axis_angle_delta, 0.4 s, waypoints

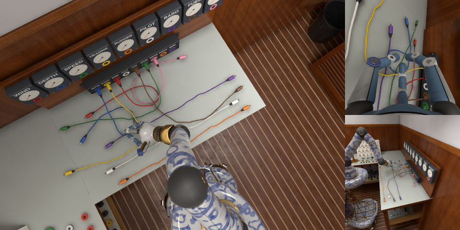R 538 146 944, 50 65 -58, 86 -28 42, 16, tips 0 -16 146, 14 8 147, -14 8 146. Base. Camera 342 50 2018, 16 -9 -98, -50 -87 0

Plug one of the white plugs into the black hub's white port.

position: -6.8 6.8 -3.7; rotation: -0.01 0.03 1.00 26.8; gripper: 1.6; index: 0.0 0.0 0.0; middle: 0.0 0.0 0.0
